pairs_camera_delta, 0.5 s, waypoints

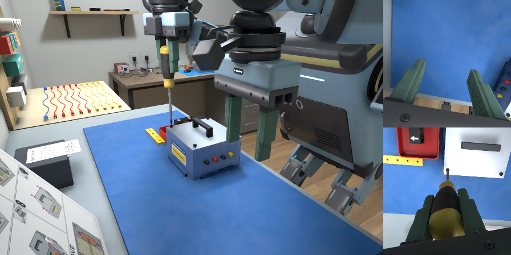R -57 -151 605, 3 91 42, 72 27 -64, 29. L 81 22 361, 1 92 40, -48 -35 81, 55. Base. Camera 365, -1 -92 -40

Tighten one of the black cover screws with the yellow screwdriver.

R: position x=+0 y=+10 z=+4 rotation rx=+0.1 ry=+17.1 rz=+7.6 grip=-29 | L: position x=+0 y=+0 z=+0 | base forward=+0 left=+0 turn_left=+0.0
